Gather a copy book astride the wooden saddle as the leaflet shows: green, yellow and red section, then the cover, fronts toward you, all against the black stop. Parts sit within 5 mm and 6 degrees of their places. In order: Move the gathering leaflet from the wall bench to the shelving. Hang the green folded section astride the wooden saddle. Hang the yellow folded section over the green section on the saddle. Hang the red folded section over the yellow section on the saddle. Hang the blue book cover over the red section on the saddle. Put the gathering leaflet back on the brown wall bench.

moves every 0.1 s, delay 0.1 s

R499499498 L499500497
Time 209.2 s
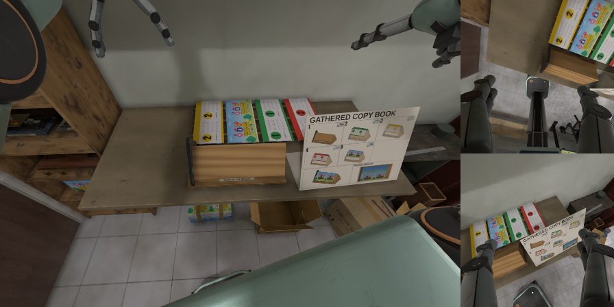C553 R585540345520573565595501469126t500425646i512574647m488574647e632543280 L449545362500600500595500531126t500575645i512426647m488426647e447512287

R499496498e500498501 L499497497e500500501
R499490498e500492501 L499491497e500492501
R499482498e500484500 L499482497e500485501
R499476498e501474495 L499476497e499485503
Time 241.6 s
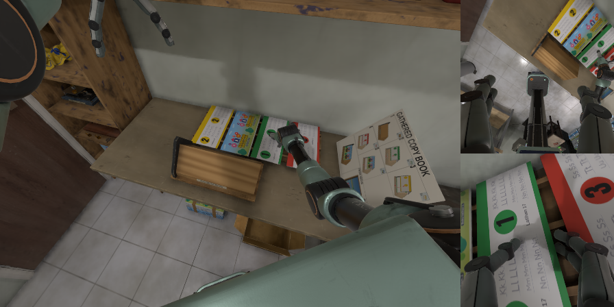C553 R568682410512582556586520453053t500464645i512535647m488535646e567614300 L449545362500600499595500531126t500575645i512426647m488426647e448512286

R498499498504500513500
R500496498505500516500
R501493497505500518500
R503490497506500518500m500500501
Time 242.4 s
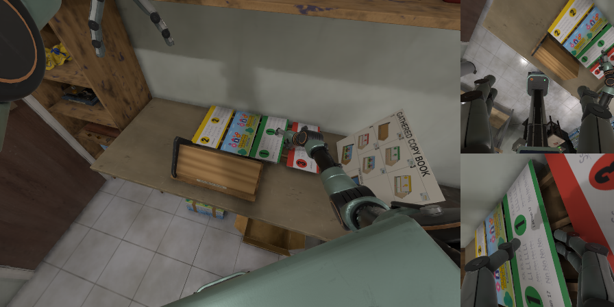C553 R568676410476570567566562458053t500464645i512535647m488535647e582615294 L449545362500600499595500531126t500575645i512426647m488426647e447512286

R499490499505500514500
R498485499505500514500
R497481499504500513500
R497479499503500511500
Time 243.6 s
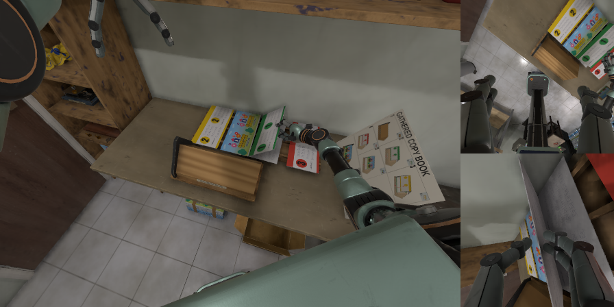C553 R562661412453547574537587468017t500483646i512517647m488516647e589613290 L449545362500600499595500531126t500575645i512426647m488426647e447512287

R494508499502498497500i500495500
R494507498502498496500t500506497i500495498m500495498
R495506498503498495500t500519491i500485494m500486494
R497504498504497495500t500499501i500500501m500501500
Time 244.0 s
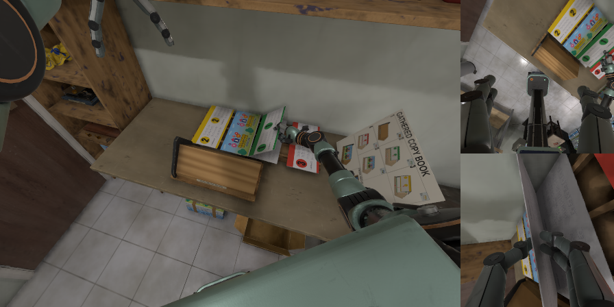C553 R559665412453548574542586471002t500490644i512510645m488510646e586614291 L449545362500600499595500531126t500575645i512426647m488426647e447512286

R499502498504496495500t500496502i500504502m500499500
R500501497503497495500t500499500i500501500m500497499
R500501497503497495500t500504499i500497499
R500501497503497494500t500498501i500501501m500502501
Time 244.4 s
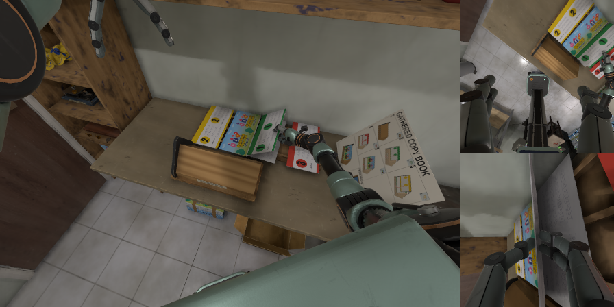C553 R559667411453547575549584478001t500490644i512509645m488509645e585615291 L449545362500600499595500531126t500575645i512426647m488426647e447512286

R500501497503497495500t500496502m500504502
R500500498502498497500i500503501
Ri500501500m500501500
hold
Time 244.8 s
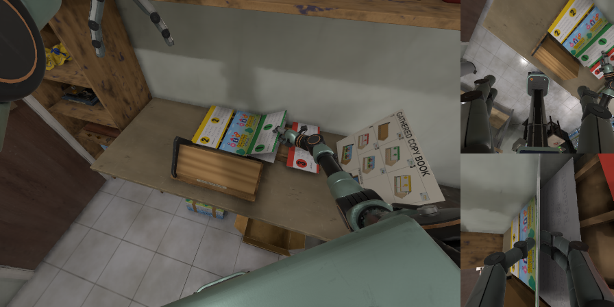C553 R560668411453547574555582483007t500488646i512511647m488512647e585615291 L449545362500600499595500531126t500575645i512426647m488426647e447512287

Rt500505500i500496500m500495500
Ri500495500
Rt500506500i500495500m500495500
Rt500501499i500499499m500499499
Rt500513493i500490495m500491495
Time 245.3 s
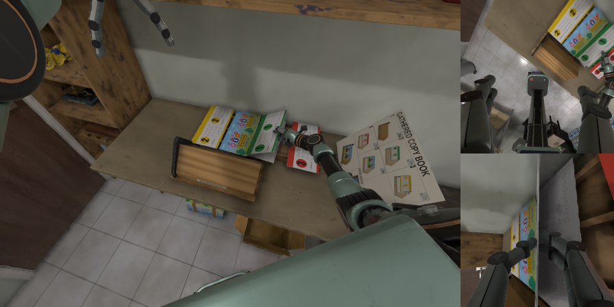C553 R560668411453548574555582482000t500491646i512509647m488507647e585615291 L449545362500600499595500531126t500575645i512426647m488426647e447512286

Rt500524485i500481490m500482490
Rt500531479i500475486m500475486
Rm500476487
Rt500529480
R499498498
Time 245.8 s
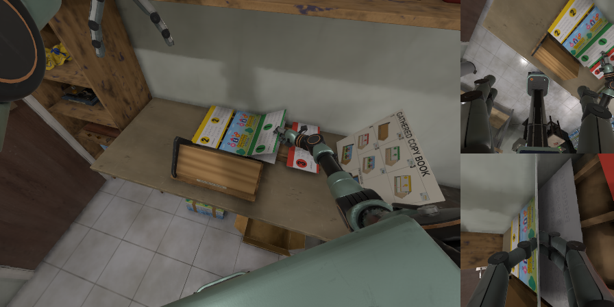C553 R560668411453548574555582482000t500494644i512507646m488506646e585615291 L449545362500600499595500531126t500575645i512426647m488426647e447512286

hold
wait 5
R500488497501500501500
R502476496501500503500
R505464495501500504500
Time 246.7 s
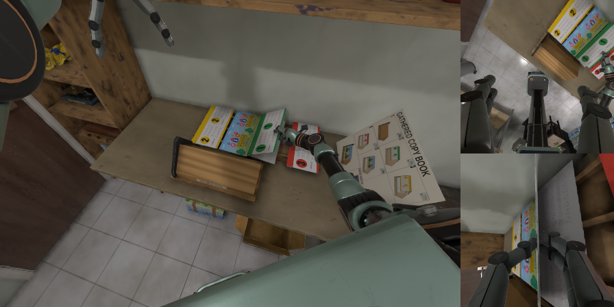C553 R560665411453547575554582483000t500494644i512507646m488506646e586615290 L449545362500600499595500531126t500575645i512426647m488426647e447512286

R508455493502500506500
R511450491503501509500
R513447490504501513500
R512448488505501515500
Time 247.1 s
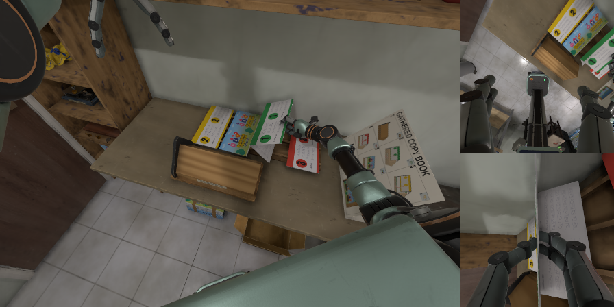C553 R564645408449539577544588485000t500494644i512507646m488506646e597612285 L449545362500600499595500531126t500575645i512426647m488426647e447512286

R507450487507501516500
R491453486510502515500
R475458485512504513500
R465462484514506511500
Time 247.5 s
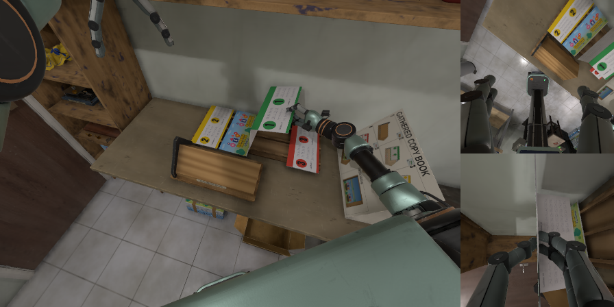C553 R563625403445518581524597494000t500494644i512507646m488506646e610605278 L449545362500600499595500531126t500575645i512426647m488426647e447512287

R463465484514507509500
R471469485512508508500
R481471486509509508500
R490472487508510508500
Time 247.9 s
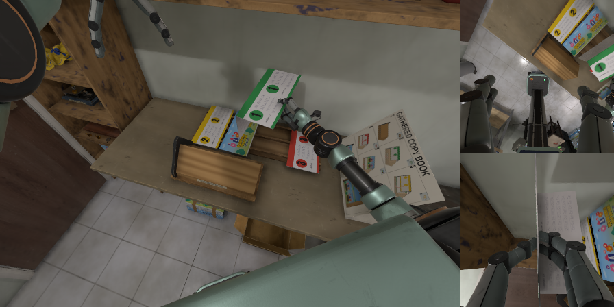C553 R551610397454496588511599510000t500494644i512507646m488506646e608610271 L449545362500600499595500531126t500575645i512426647m488426647e447512287

R497472485507513508500
R503473484506516508500
R510478485504517507500
R515482486503517506500
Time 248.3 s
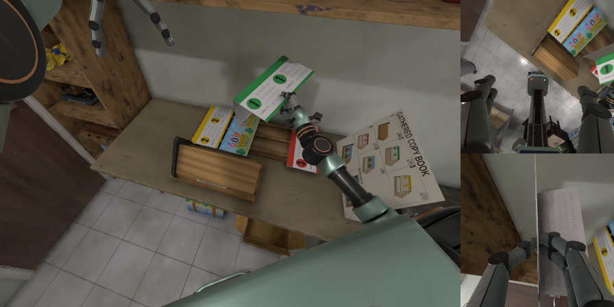C553 R551599391474484595502598517000t500494644i512507646m488506646e604615265 L449545362500600499595500531126t500575645i512426647m488426647e447512287

R519487486501518506500
R523491487500519505500
R525495487499518504500
R527498486498518503500
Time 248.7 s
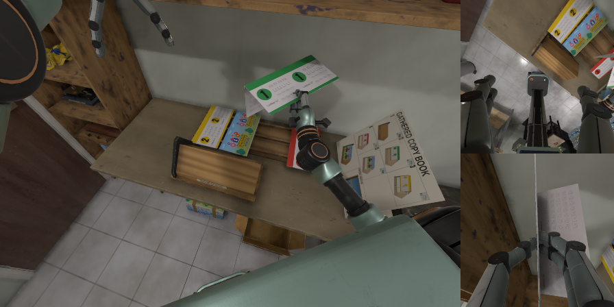C553 R561595386502483598499598517000t500494644i512507646m488506646e601617261 L449545362500600499595500531126t500575645i512426647m488426647e447512287

R529501486497519503500
R529504486496519503500
R529507485494518502500
R528508484494517501500
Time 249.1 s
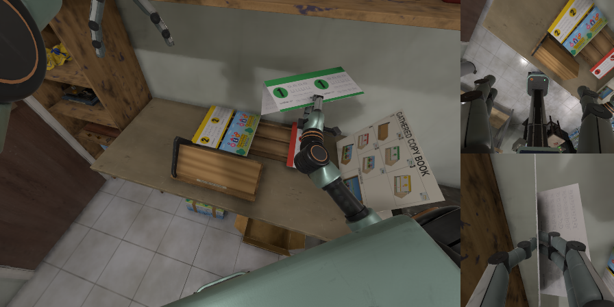C553 R575597380529489595499599511000t500494644i512507646m488506646e599619259 L449545362500600499595500531126t500575645i512426647m488426647e447512287

R528510484494518501500
R525510485494516501500
R519507488495512500500
R511504491497508500500
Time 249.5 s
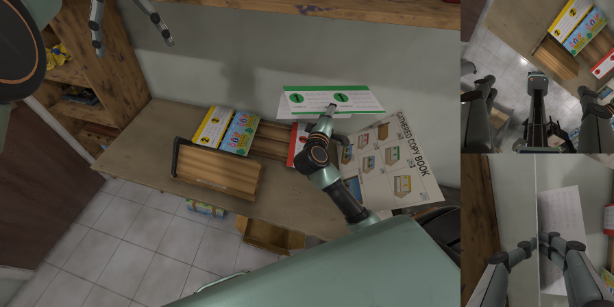C553 R587602374551499586500600502000t500494644i512507646m488506646e599619258 L449545362500600499595500531126t500575645i512426647m488426647e447512287

hold
hold
hold
R500498499500500500500
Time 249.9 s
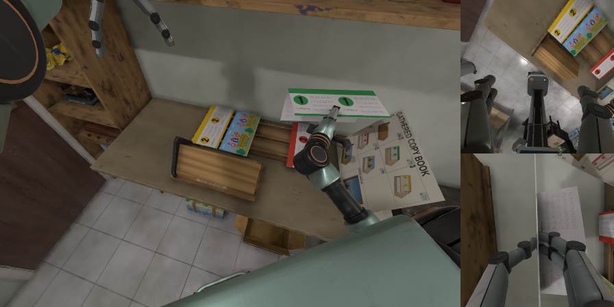C553 R589603373555500583500600500000t500494644i512507646m488506646e598619258 L449545362500600499595500531126t500575645i512426647m488426647e447512287

Rt500528481i500475485
B500502500
R499499498 B502507498
B504513496
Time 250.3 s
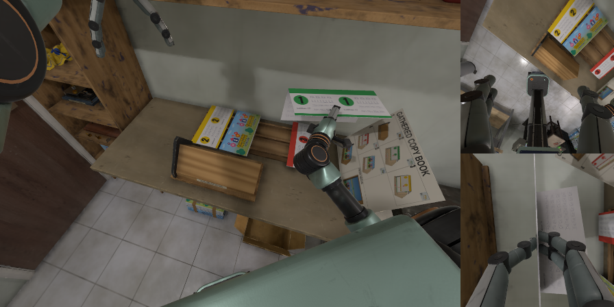C553 R589603373555501583499600499000t500494644i512506645m488506646e598619258 L449545362500600499595500531126t500575645i512426647m488426647e447512287

B506521494
B507529493
B509535491
B511541489
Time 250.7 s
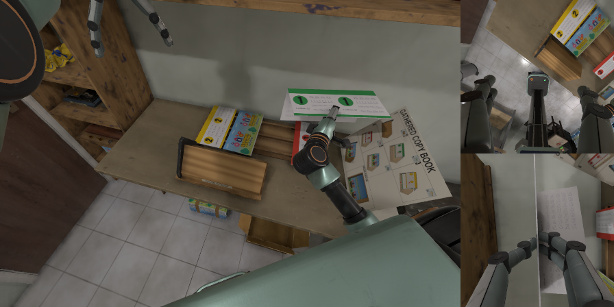C553 R588603373555501583499600499000t500494644i512506645m488506646e598620258 L448545362500600499595500531126t500575645i512426647m488426647e448512287

B513547488
B514551486
B515557485
B516561484
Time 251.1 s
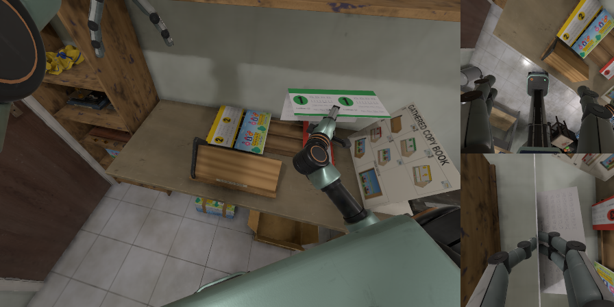C553 R589603373555501583499600500000t500494644i512506645m488506646e600619259 L449545362500600499595500531126t500575645i512426647m488426647e449512287

B517563483
B518566482
B519567482
R501499499 B519570482
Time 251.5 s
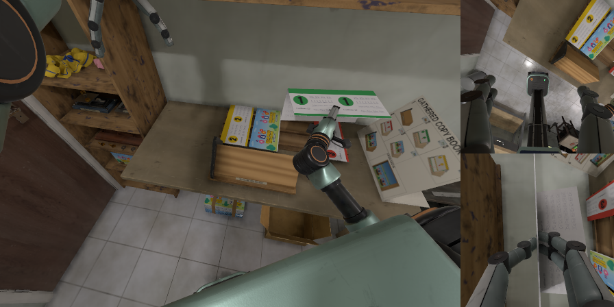C553 R589603373555501584500600500000t500494644i512506645m488506646e602619259 L449545362500600499595500531126t500575645i512426647m488426647e451512287

B519569481
B519568481
B519568482
B518565483
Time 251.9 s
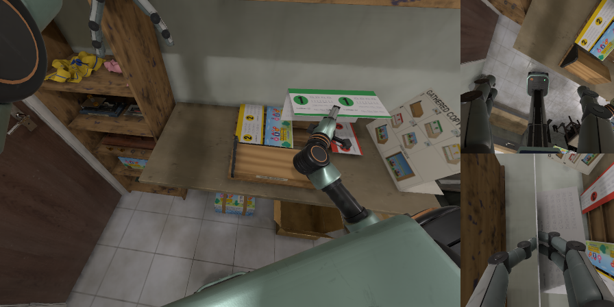C553 R589603373555501583500600500000t500494644i512506645m488506646e602619259 L449545362500600499595500531126t500575645i512426647m488426647e451512287

B517563483
B516559484
B514554486
B513550487
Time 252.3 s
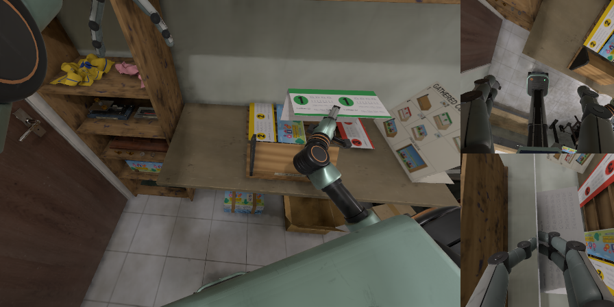C553 R589603373555501583500600500000t500494644i512506645m488506646e602619259 L449545362500600499595500531126t500575645i512426647m488426647e451512287

B512545488
B511538490
B509531492
B507526493
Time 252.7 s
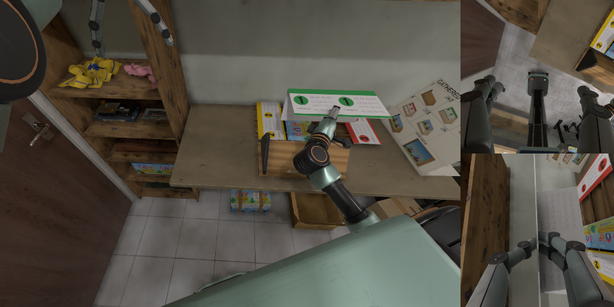C553 R590602373555500583500600500000t500494644i512506645m488506646e601619258 L449545362500600500595500531126t500575645i512426647m488426647e450512287

B504518495
B502511497
hold
hold
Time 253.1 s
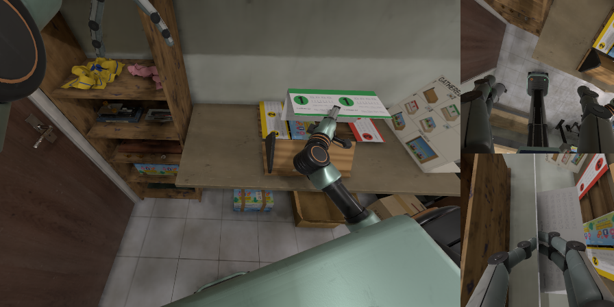C553 R590602373555501583500600500000t500494644i512506645m488506646e600619258 L449545362500600499595500531126t500575645i512426647m488426647e449512287

hold
hold
hold
hold
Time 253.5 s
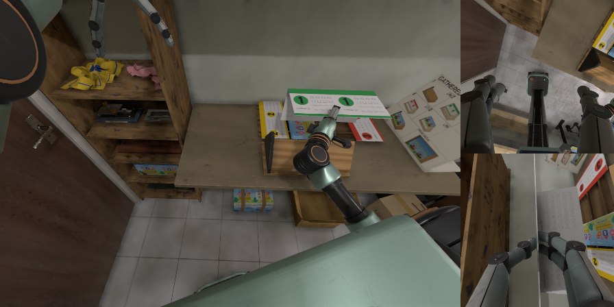C553 R589603373555501583499600500000t500494644i512506645m488506646e598619258 L449545362500600499595500531126t500575645i512426647m488426647e447512287

hold
hold
hold
hold
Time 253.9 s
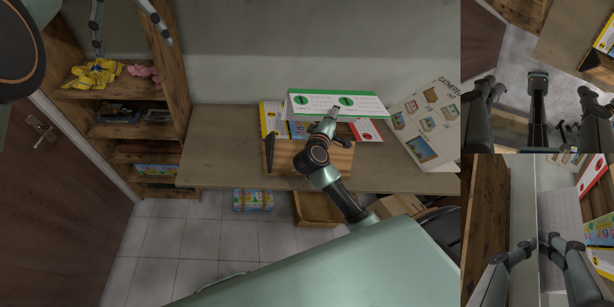C553 R589603373555501583499600500000t500494644i512506645m488506646e599619258 L449545362500600499595500531126t500575645i512426647m488426647e448512287

R499508498
R498518496
R497529495
R498538494
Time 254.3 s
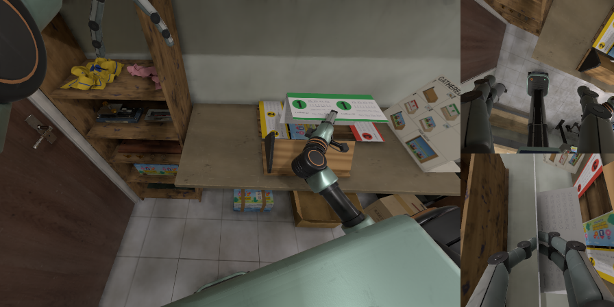C553 R589609372555501583499600500000t500494644i512506645m488506646e596621255 L449545362500600499595500531126t500575645i512426647m488426647e447512287

R498544492
R497546491
R497543488
R497537484
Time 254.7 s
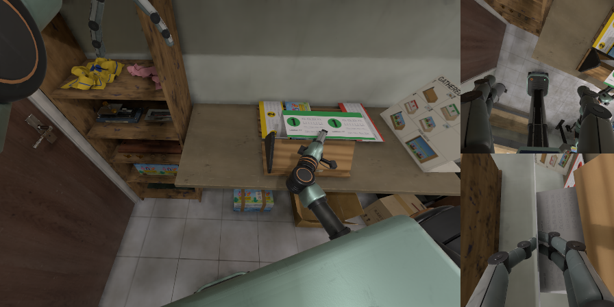C553 R588628369555501583500600500000t500494644i512506645m488506646e587625248 L449545362500600499595500531126t500575645i512426647m488426647e447512287

R496534480
R495533477
R496531478
R496530479499500500500
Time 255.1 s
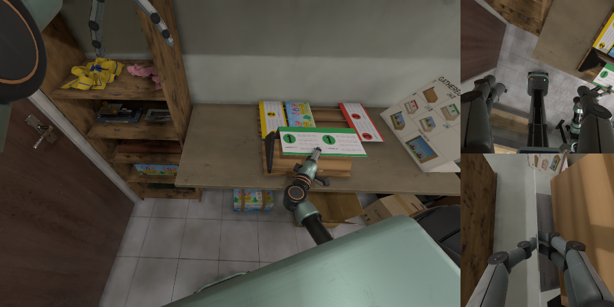C553 R587644361555500583500600500000t500494644i512506645m488506646e581626240 L449545362500600499595500531126t500575645i512426647m488426647e447512287

R493521485
R491513491
R490506496
R490501498
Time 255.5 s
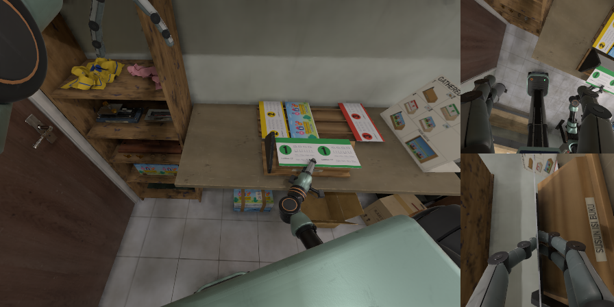C553 R584652356555501583500600499000t500494644i512506645m488506646e576627235 L449545362500600499595500531126t500575645i512426647m488426647e447512287

R493499499
R497499499t500522487i500481490m500481490
R499503499501500500500t500508496i500493497m500493497
R499507499t500499500i500501500m500501500
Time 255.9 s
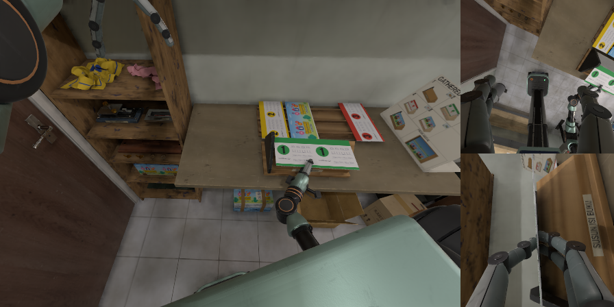C553 R582653356555501583500600499000t500494644i512506645m488506646e573627235 L449545362500600499595500531126t500575645i512426647m488426647e447512287

R499508499499500499500t500498500i500502500m500502500
R499508499497500500500t500501500i500499500m500500499
R499510499495500500500t500500499i500500499m500501500
R500513500493500500500t500497499i500503499m500504500
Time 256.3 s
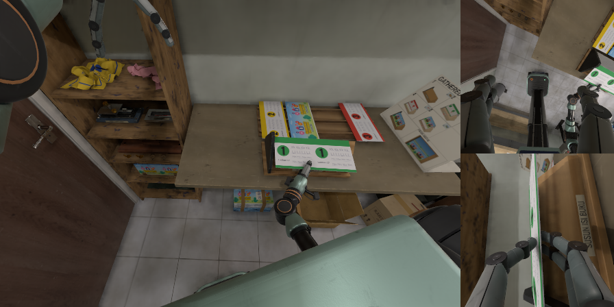C553 R582657356556503583500600497000t500491645i512509646m488508646e572628236 L449545362500600499595500531126t500575645i512426647m488426647e447512287

R500514502492499500500t500487500i500512500m500512501
R499514503491499501500t500493500i500507500m500505500
R500513504491500501500t500489501i500511501m500510501
R500513505491500500500t500495500i500504500m500506500
